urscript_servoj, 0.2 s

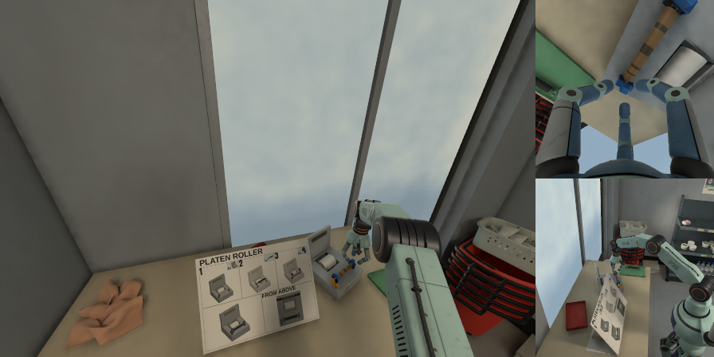R joints 31 56 58 2 63 -53, 567 -341 954, 0 0 -100, 93 37 0, 38, tips 0 -27 146, 23 13 147, -23 13 147. Torso joints 322. Base. Camera 58 187 1609, 89 -23 -39, -25 -97 0
servoj([0.5394, 0.9769, 1.0045, 0.0381, 1.1013, -0.9310])
rq_move(187)
set_thumb([0.000, -0.027, 0.146])
set_index([0.023, 0.013, 0.147])
set_middle([-0.023, 0.013, 0.147])
set_torso([0.322])
set_base([0.000, 0.000, 0.0000])

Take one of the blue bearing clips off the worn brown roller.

servoj([0.5389, 0.9880, 1.0095, 0.0387, 1.0841, -0.9314])
rq_move(186)
set_thumb([0.000, -0.027, 0.147])
set_index([0.024, 0.014, 0.147])
set_middle([-0.024, 0.014, 0.147])
